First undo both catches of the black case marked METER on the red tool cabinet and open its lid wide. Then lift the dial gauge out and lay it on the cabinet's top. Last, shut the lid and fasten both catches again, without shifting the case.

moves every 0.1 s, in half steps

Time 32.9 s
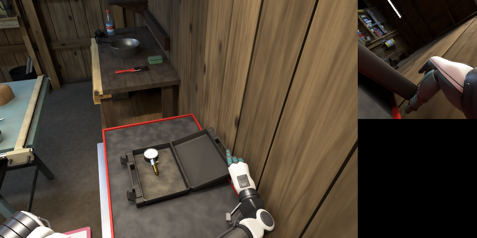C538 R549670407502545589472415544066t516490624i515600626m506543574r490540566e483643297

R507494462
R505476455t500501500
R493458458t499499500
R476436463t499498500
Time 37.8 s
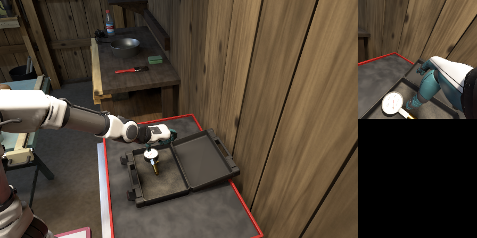C538 R481661427503595530586482547084t515497625i523594628m506597625r490540565e401563341

R483496507497506505500t500499500i500502498m500501500r500500501
R485498505497506505500i501506498r500500501
R485498505495508506500i501509497m500502500
R476500511492514509500i501506498
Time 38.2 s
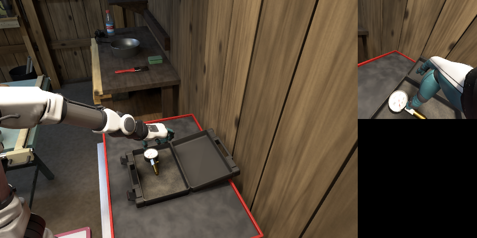C538 R478661429500596527589488543085t515496625i524595627m506598625r490540566e399563343

R464502519488520514500i500505498
R464500519488518514500i500504498
R471500515491514511500i500504498e513502502
R483498507496508507500i500504498
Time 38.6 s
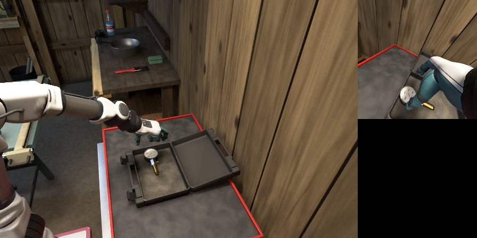C538 R471662433494598520595499532085t515496625i523595627m506598625r490540566e400563344

R494498500t500502500i500508498m500499500
Rt500506501i500505499m500496500r500500498
Rt500500499i501503499m500499500r500500501
Rt500498499i500499499r500500501
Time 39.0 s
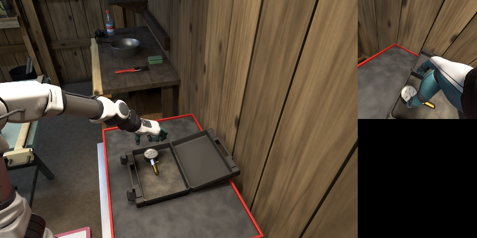C538 R471662433493598520595500532084t515499625i524599626m506596625r490540566e400563344

R499510496i500499499
R499530496t500499500i500498499
R499548498i500498500e548508506
R498560499t500502500i500497500m500499500e561512507
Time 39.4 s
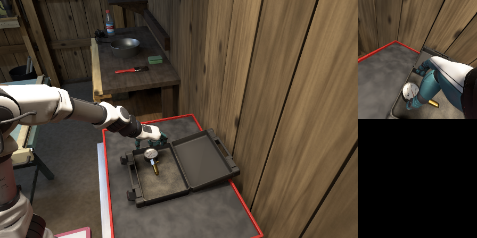C538 R471670433493598520595500532085t515497624i523597625m506596625r490540566e406564345

R499558496e559514509
R498546499t500502500i500498500m500498500e550514508
R499536496e545512505
R499530496e544514501
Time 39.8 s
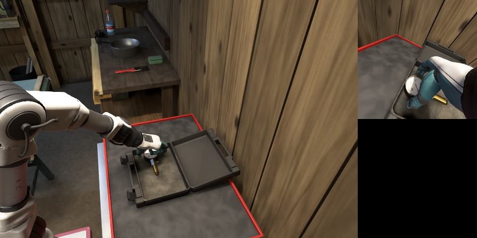C538 R471681433493598520595500532081t515499624i523594625m506595625r490540566e417567346

R498518499
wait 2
R499496496
Rt500505500i500496500m500497500
Rt500506500i500495500m500495500
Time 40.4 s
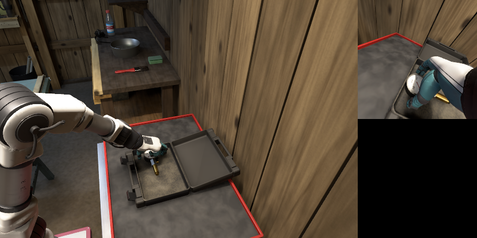C538 R471683433493598520595500532078t515500624i523593625m506594625r490540566e420568346

Rt500506500i500495500m500495500
Rt500506500i500495500m500495500
Rt500506500i500495500m500495500
Rt500505500i500495500m500495500
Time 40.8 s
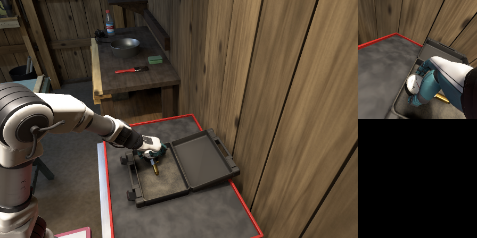C538 R471683433493598520595500532064t515508624i523586625m506587625r490540566e420568346

Rt500505500i500495500m500495500
Rt500500501i500495500m500495500
Rt500499500i500495500m500495500
Rt500509500i500497500r500500499
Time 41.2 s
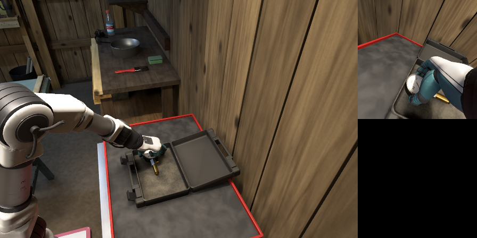C538 R471683433493598520595500532058t515509625i523581625m506582626r490540566e420568346

Rt501523497i500492499m500492498r500500497
Rt503534493i499487498m500487496
Rt502533493i499486498m500486496r500500497
R499486498t503533492i498483497m500483496r500500497e500500494
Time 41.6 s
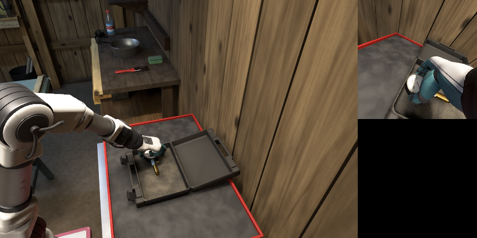C538 R471683433493598520595500532054t515513624i524581625m506582625r490540563e420568346

R499470498e493496483
R499450498r500500497e475490480
R499434496
R499422496r500501497
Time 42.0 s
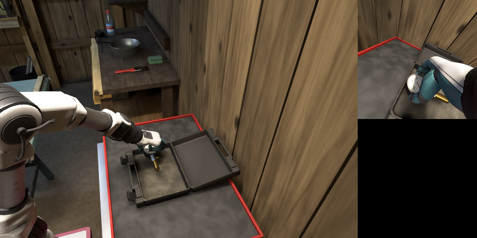C538 R471674433493598520595500532054t515513624i524581625m506582625r490540559e414566343

R499422496
R498432499
R498450499r500501498
R499470498
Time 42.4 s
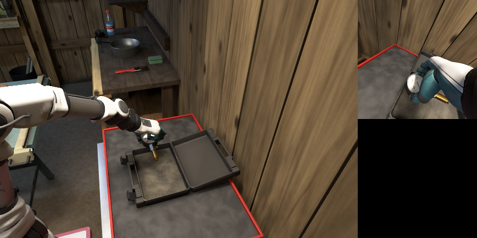C538 R471660433493598520595500532054t515513624i524581625m506582625r490542557e405563340

R499486498
hold
R497494497
Re495500506
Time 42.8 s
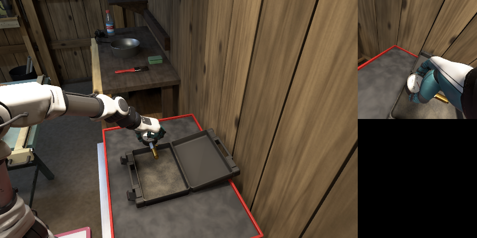C538 R471659433493598520595500532054t515513624i524581625m506582625r490542556e404563340

hold
hold
hold
hold
R496496507500494500500
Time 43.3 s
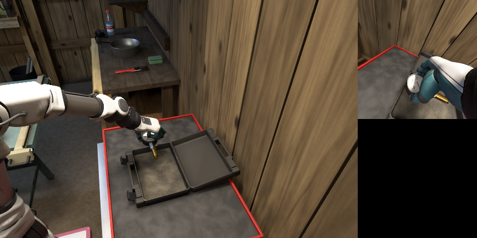C538 R471659433493598520595500532054t515513624i524581625m506582625r490542556e403563340

R489496520499486498500
R483496534499476498500
R479496546500468500500e561514494
R478498551501466502500
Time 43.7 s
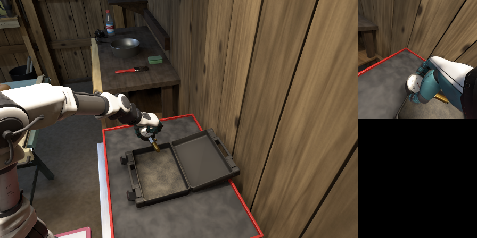C538 R468659440491598518588500547054t515513624i524581625m506582625r490542556e412565339

R477498555500464500500
R477498555502464499500
R476498553502464499500e583534506
R475496554500464500500e585538510
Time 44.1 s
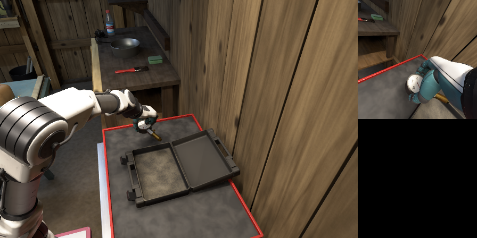C538 R463660453486598515573500569054t515513624i524581625m506582625r490542556e430571339

R475498556500462500500e589546517
R477504555500464500500e586550522
R478514551502466501500e580552528
R485538532502478501500
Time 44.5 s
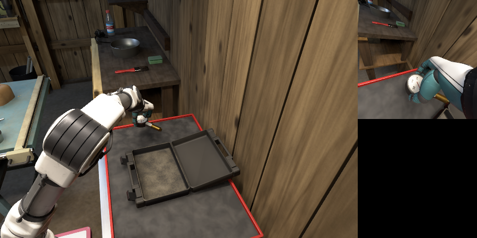C538 R457663466482598510549500587054t515513624i524581625m506582625r490542556e448581343

R492562515500488500500
R495560504
R498552499e499504525
R499538496
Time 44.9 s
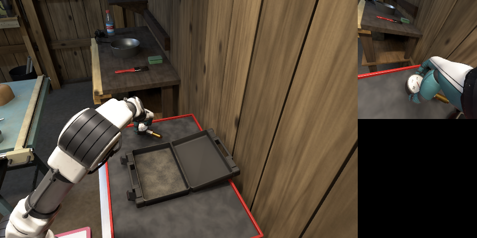C538 R457677467482598509547500589054t515513624i524581625m506582625r490542556e452585349

R499532496
R501530496
R499526498
R497514497
